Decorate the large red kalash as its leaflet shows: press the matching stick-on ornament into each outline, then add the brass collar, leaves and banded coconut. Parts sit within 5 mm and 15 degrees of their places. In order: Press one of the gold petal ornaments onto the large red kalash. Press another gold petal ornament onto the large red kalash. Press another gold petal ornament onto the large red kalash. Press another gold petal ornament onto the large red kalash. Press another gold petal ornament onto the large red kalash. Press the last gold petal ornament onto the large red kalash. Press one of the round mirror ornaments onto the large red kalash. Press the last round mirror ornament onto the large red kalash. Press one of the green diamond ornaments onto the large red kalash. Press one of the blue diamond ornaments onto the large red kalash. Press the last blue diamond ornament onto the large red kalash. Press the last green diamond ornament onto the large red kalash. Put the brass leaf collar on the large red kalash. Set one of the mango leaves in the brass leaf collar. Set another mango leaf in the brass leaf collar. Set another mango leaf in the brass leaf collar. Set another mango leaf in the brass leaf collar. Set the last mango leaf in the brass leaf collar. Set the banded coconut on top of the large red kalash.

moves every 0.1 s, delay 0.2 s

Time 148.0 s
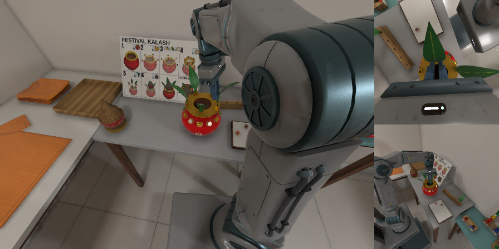C550 R525589355523597488452500412009e526521277

R501506500
R501506500
R500506499
R500506499
R500506500
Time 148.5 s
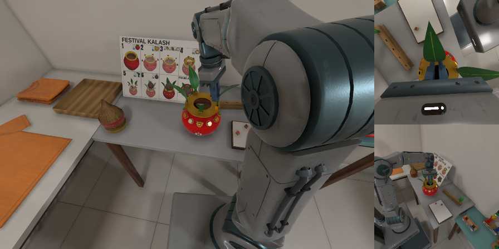C550 R526592355522597488452500412009e526521277

R500506500
R500506500
R500506500
R500506500
R500506500
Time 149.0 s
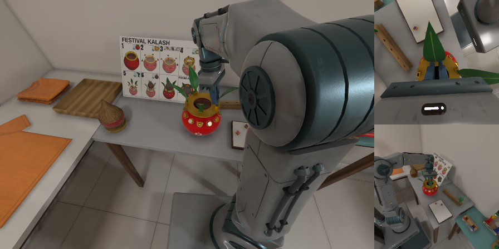C550 R526595355522597488452500412009e525521278

R500504500
hold
hold
hold
R500500500500500500514
R500500500500500500510
